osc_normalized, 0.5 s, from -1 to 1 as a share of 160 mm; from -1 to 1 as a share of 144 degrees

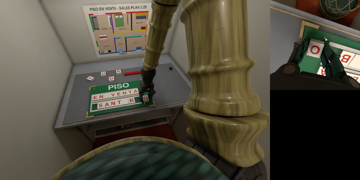R 520 -306 40, 0 -1 -100, 23 97 -1, 53. Head -25 48. Camera 121 -34 648, 61 -28 -74, -42 -91 0

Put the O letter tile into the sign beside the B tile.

[-0.004, 0.000, -0.001, 0.000, 0.000, 0.000, 0.29, 0.000, 0.000]
